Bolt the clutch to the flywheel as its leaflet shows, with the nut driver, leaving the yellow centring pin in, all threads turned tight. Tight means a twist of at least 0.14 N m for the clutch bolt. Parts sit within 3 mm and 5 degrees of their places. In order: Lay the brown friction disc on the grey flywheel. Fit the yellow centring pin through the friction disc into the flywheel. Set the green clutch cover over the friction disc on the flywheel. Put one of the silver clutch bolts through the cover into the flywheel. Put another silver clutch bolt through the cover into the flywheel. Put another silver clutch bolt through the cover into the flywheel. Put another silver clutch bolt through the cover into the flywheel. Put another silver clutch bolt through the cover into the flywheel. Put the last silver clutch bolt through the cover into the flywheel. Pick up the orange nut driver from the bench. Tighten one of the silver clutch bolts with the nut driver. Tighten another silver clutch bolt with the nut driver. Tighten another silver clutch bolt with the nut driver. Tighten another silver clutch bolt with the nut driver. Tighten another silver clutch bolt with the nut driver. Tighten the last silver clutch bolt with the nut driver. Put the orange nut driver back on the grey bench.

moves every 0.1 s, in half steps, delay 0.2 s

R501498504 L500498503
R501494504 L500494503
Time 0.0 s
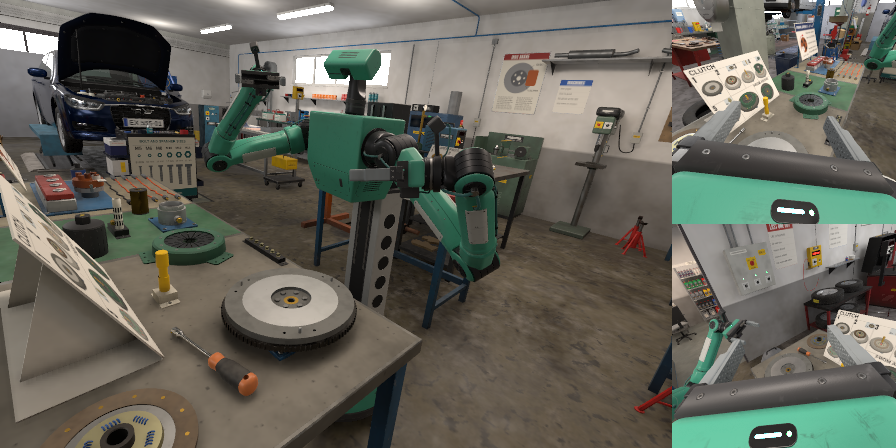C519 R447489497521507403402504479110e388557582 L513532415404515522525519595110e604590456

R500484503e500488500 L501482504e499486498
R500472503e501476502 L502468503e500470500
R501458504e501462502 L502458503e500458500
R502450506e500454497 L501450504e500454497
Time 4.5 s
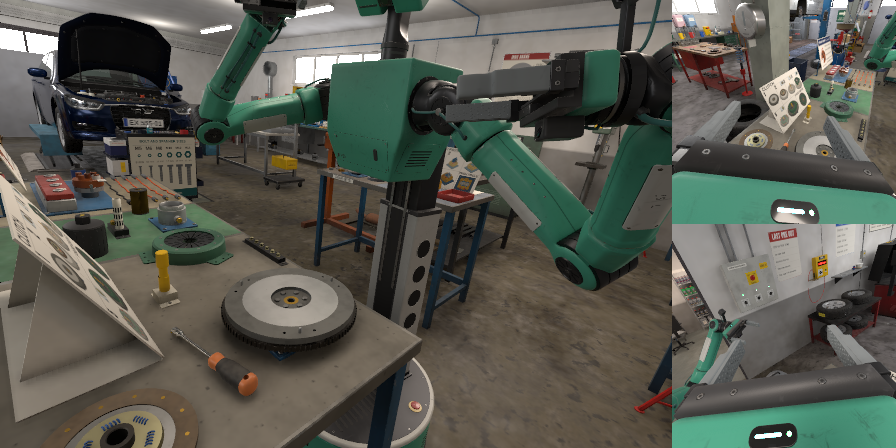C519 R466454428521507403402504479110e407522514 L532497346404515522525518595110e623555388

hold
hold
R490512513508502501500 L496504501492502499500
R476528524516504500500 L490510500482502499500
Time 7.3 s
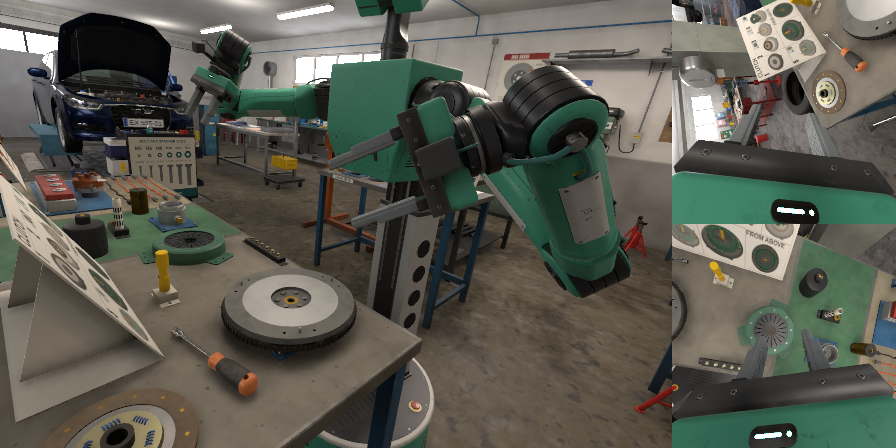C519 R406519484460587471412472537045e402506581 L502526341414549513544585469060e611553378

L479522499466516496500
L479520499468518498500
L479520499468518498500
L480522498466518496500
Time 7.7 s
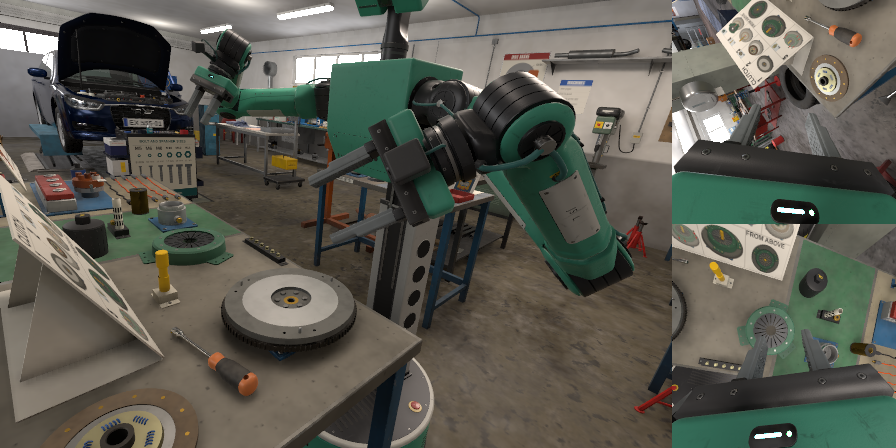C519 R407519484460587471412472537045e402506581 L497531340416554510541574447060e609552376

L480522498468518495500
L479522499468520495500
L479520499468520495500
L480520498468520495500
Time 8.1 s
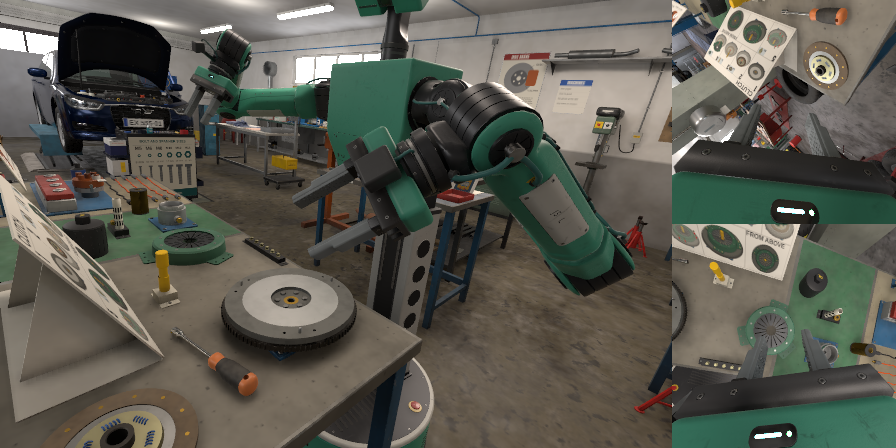C519 R407519484460587471412472537045e402506581 L492536339419559508534557425060e607550373

L479520499468520495500
L479520499469520494500
L479520499469522494500
L479520499471522495500
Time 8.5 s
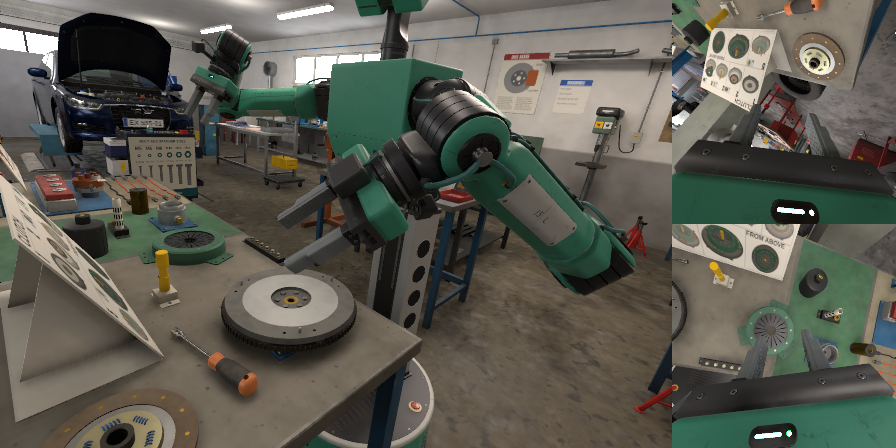C519 R407519484460587471412472537045e402506581 L487541338423564505523535409060e604548371

L480520498471522495500
L480518498472520494500
L489510499483512495500
L497502502494504499500
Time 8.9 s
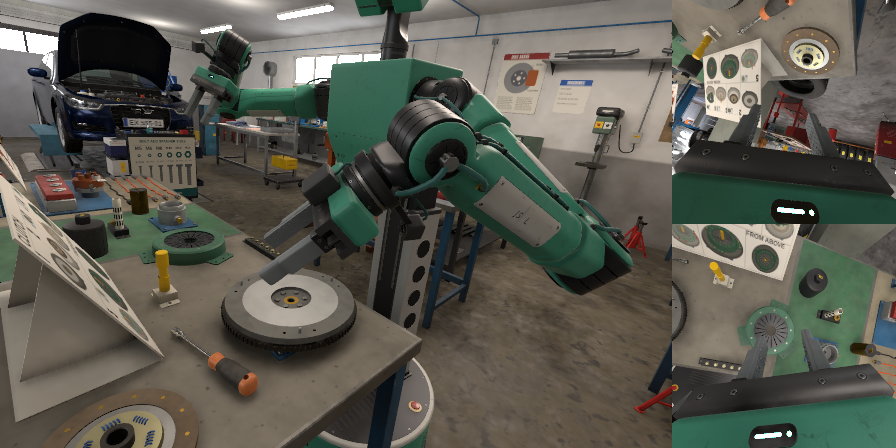C519 R407519484460587471412472537045e402506581 L482546337427569503506511401060e600547368

L502498503
hold
L501498502500500500500
hold
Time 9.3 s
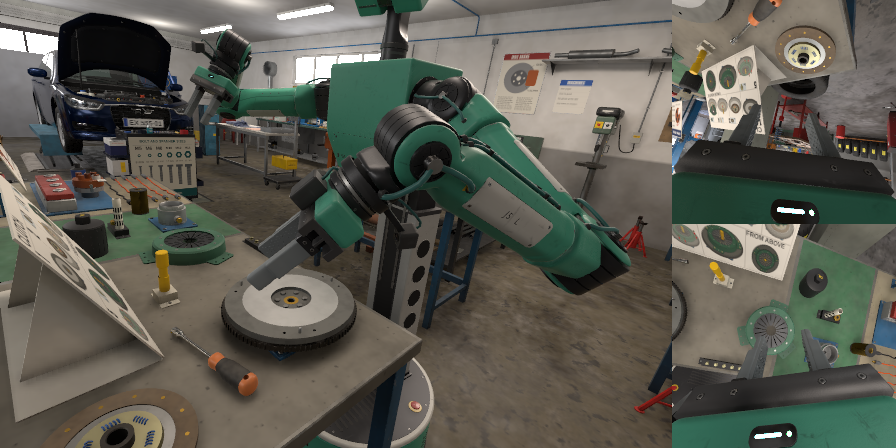C519 R407519484460587471412472537045e402506581 L481547337428569502504508400060e600547368

hold
R501498504
hold
R502498503
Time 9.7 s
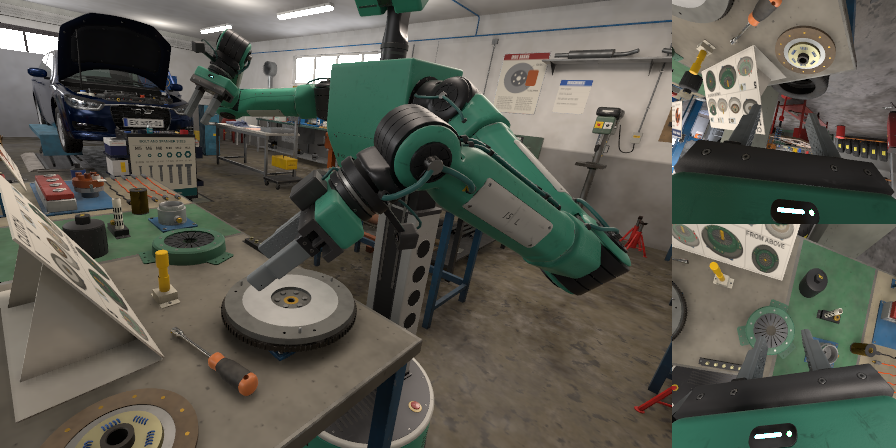C519 R406519485460587471412472537045e402506581 L481547337428569503504508400060e600547368

hold
hold
L492506499488510497500
L482516499475520494500
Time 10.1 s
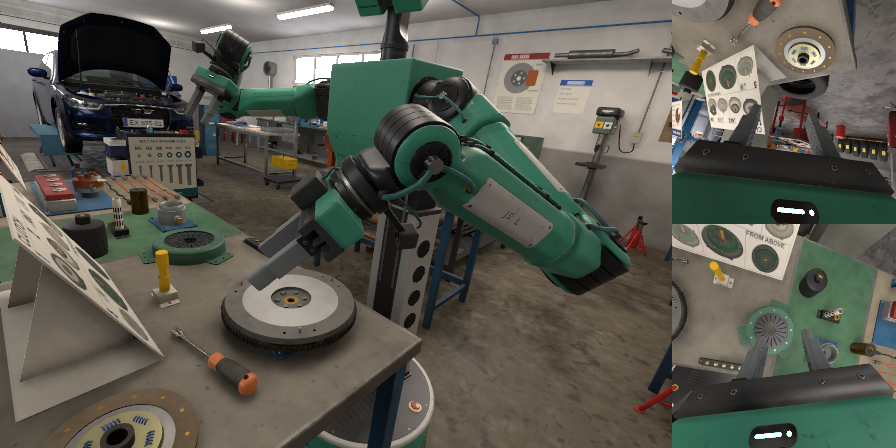C519 R407519485460587471412472537045e402506581 L481547337428569503504508400060e600547368

L476520499471524492500
L478520497471524492500
L479520496471524492500
L480520498474526493500
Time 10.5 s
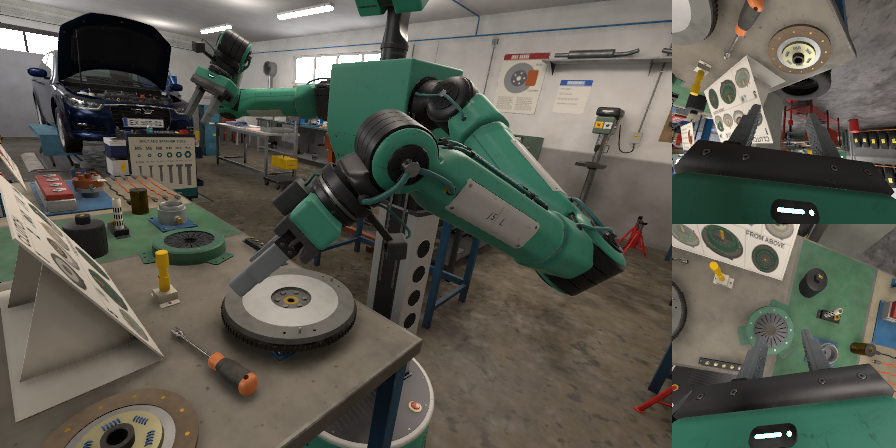C519 R406519485460587471412472537045e402506581 L476551336432573500488488401060e595546366

L479518496474526493500
L478518497473526491500
L478520497473526491500
L478520497475526492500
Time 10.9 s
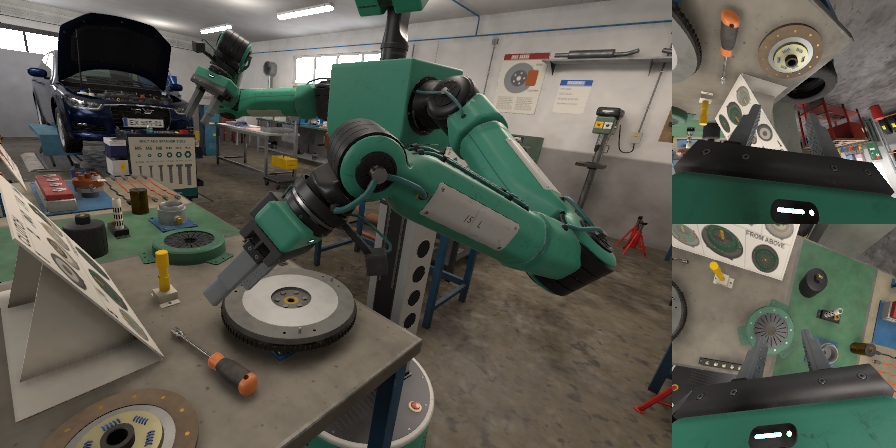C519 R407518485460587471412472537045e402506581 L471556335436577498468470410060e590546364

L478518497475526492500
L479518496474526490500
L478518497474526490500
L478516497475526492500
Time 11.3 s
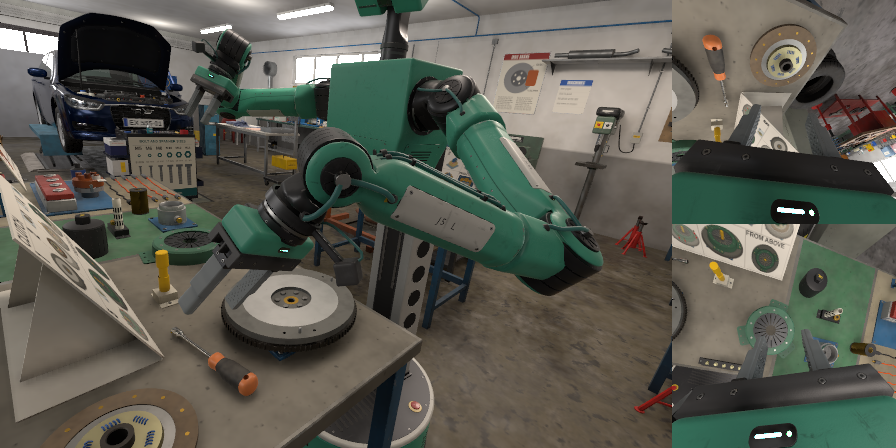C519 R407518485460587471412472537045e402506581 L465561334441581494446456428060e584545363

L479516496477528490500
L479518496477528490500
L478518497477528490500
L478520497477528490500
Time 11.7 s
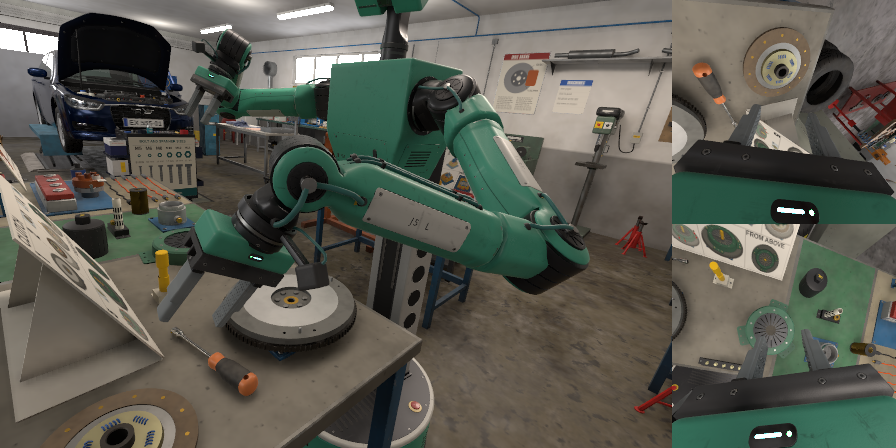C519 R407519485460587471412472537045e402506581 L460566333446584492430450450060e577545362

L478518495478528489500
L478518495478528489500
L479518496478530489500
L479518496478530489500
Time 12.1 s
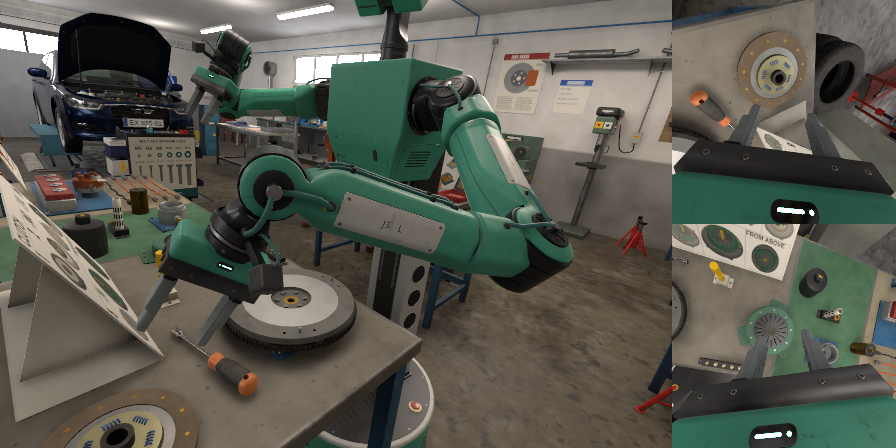C519 R407519485460587471412472537045e402506581 L455570332451586489417450475060e571544361

L479518496480528488500
L479518496480528488500
L479518496480530488500
L479520499482530487500
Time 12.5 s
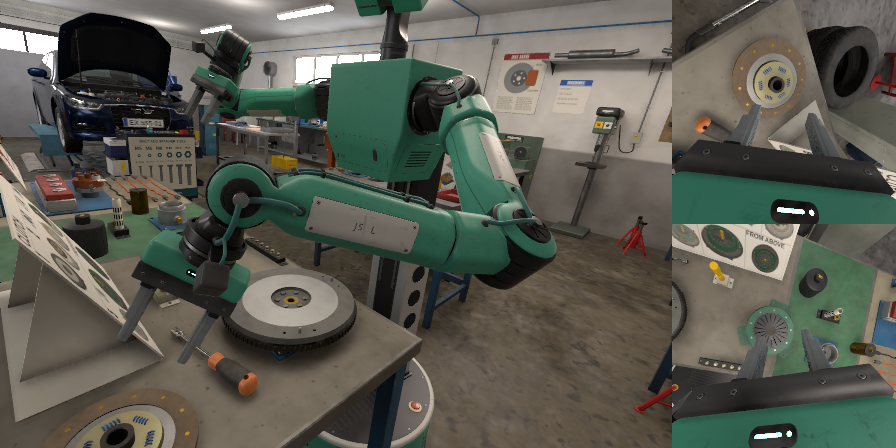C519 R407519485460587471412472537045e402506581 L450575330456589485410456502060e564543360

L479518496482530487500
L481520495482530487500
L482520497483530488500
L482520497484530487500
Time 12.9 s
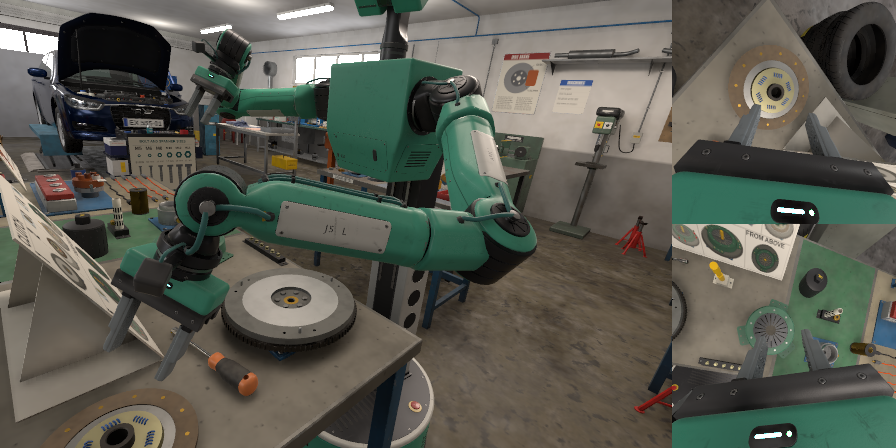C519 R406519485460587471412472537045e402506581 L445580329462591482410468528060e557541360

L482520497483532485500
L482522497483532485500
L483524498484532487500
L488524497484530487500
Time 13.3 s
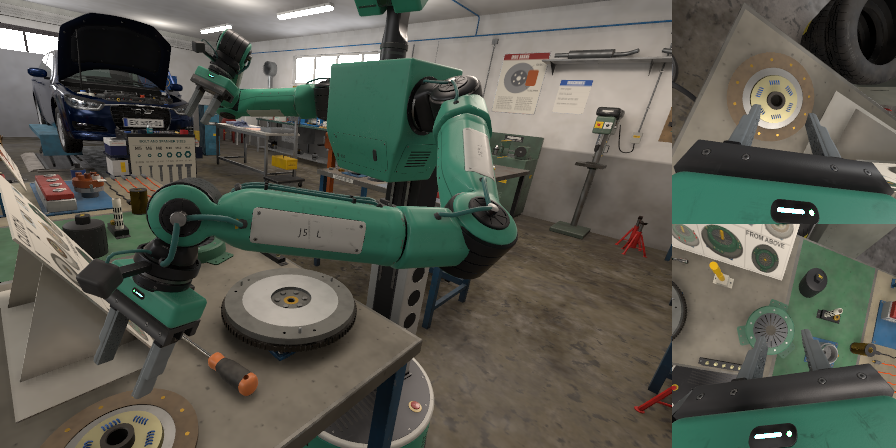C519 R406519485460587471412472537045e402506581 L441584328467592480415481550060e550540361

L490524497486528486500
L492524499487528487500
L496526498491522489500
L500528500494516492500
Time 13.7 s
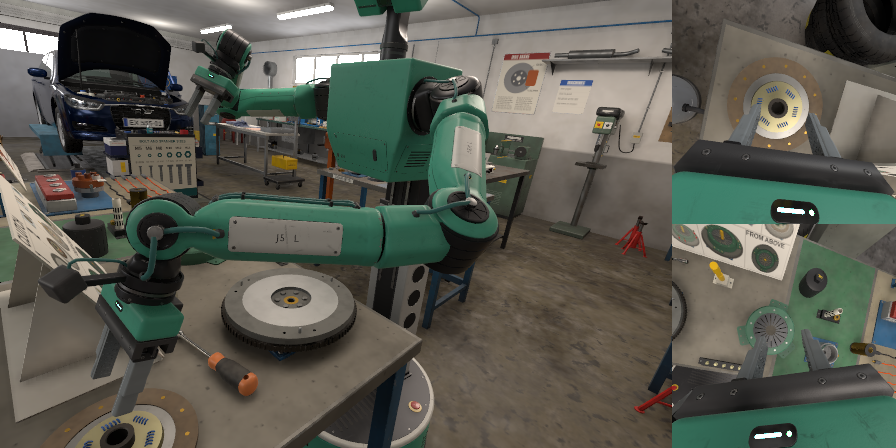C519 R406519485460587471412472537045e402506581 L438591328472593477429497570060e545539362

L501528502
L503526500
L503514500
hold
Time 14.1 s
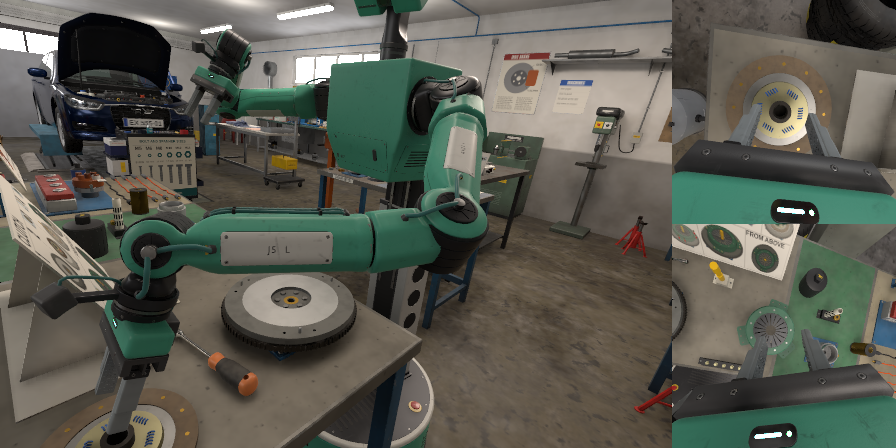C519 R406519485460587471412472537045e402506581 L438596327474593476432500574060e543541363

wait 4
R504498502 L504496502
hold
hold
R503498500
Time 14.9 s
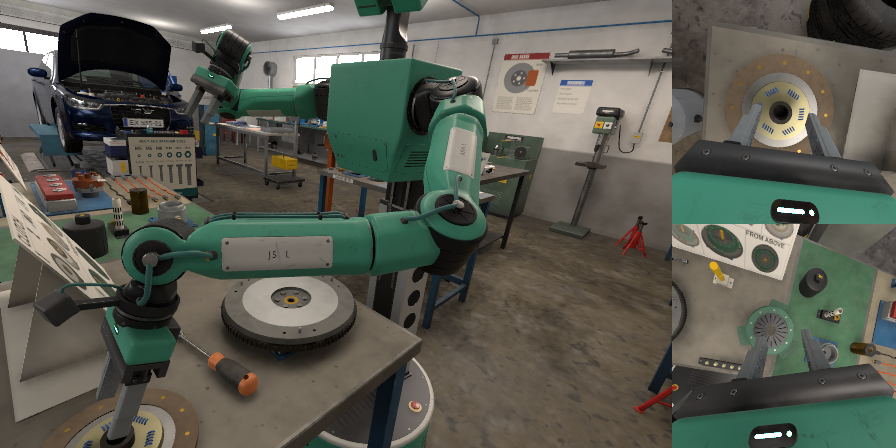C519 R407519485460587471411472537045e402506581 L438597328474593476432500574060e544541363

hold
L501500502
L501514502
L503528500
L502534499
L502532499
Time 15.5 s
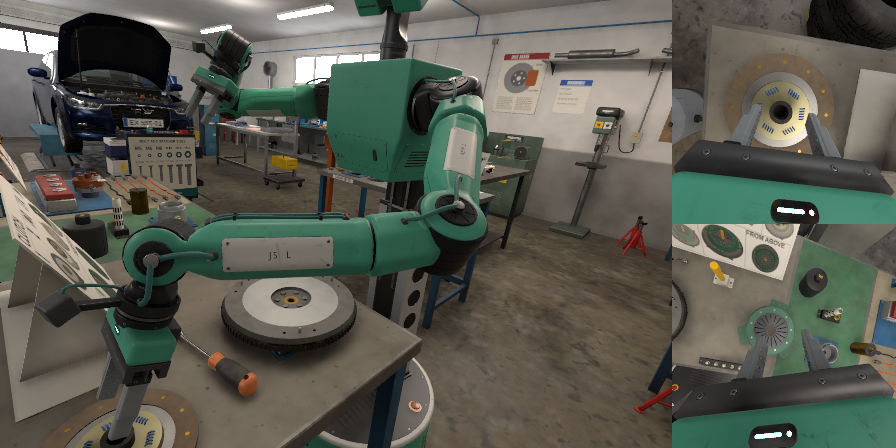C519 R407519485460587471412472537045e402506581 L438599328474594476432500573060e543542364

L503530500
L503524500
L503512500
hold
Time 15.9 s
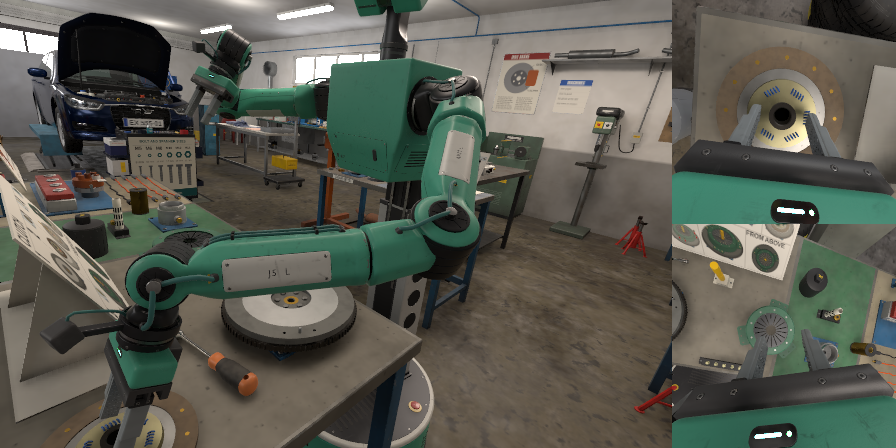C519 R407519485460587471412472537045e402506581 L438606327474594476432500573060e542544366

hold
L501498502500502500460
L501498502500502500460
L501498502500500500460
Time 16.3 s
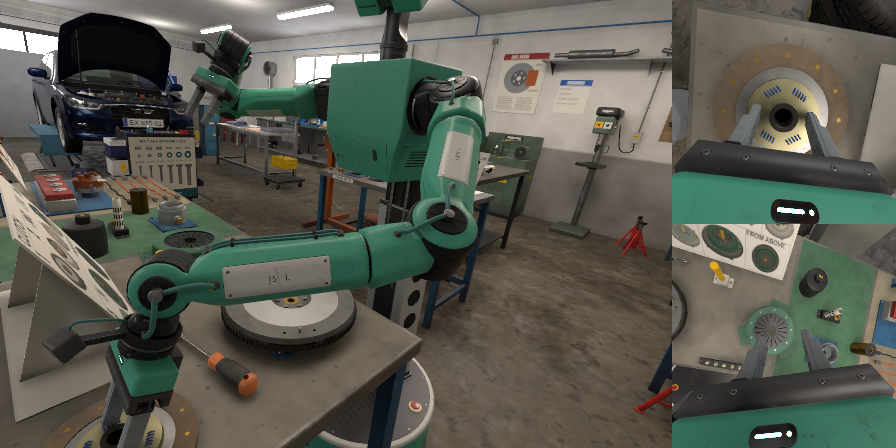C519 R407519485460587471411472537045e402506581 L438607327474593476432500574060e542544366

L501498502500500500464
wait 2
L501480502
L504462502
L513442510498502501500
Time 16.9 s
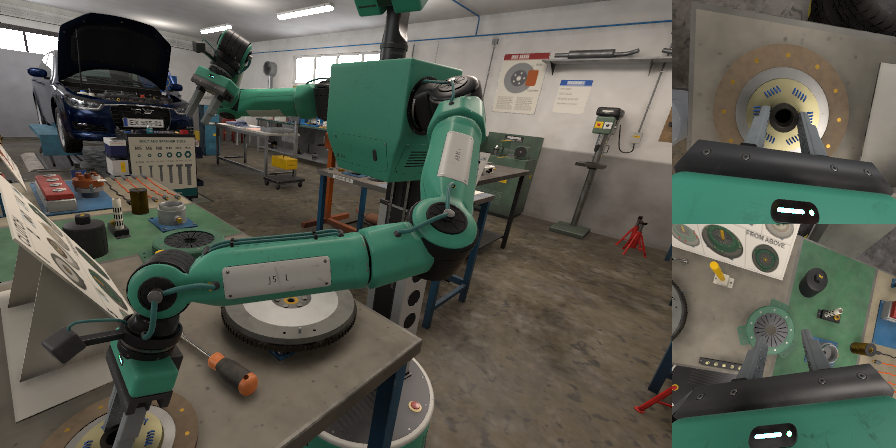C519 R407519485460587471412472537045e402506581 L438608327474594477433500574037e542544366

L530432525498504501500
L551440544498506501500
L565454559500508500500
L570468572500510500500
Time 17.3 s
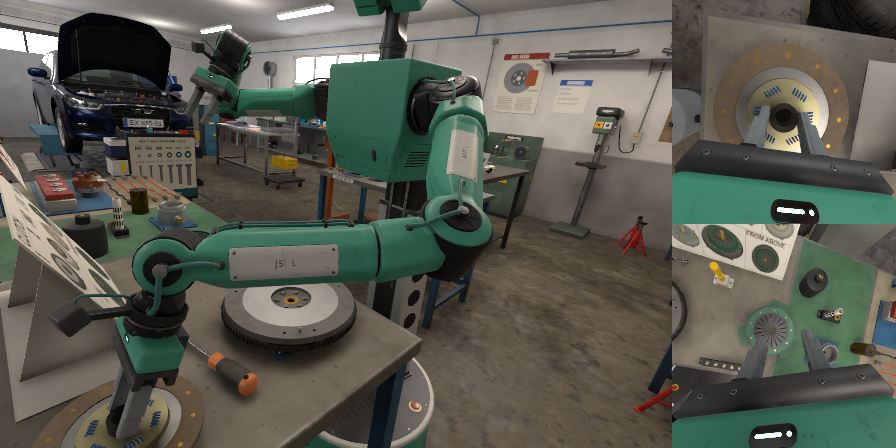C519 R407518485460587471411472537045e402506581 L444596332473593477435500576037e551541362

L565470579500510500500
L557470588500510500500
L548466592500510500500
L543470599500508500500
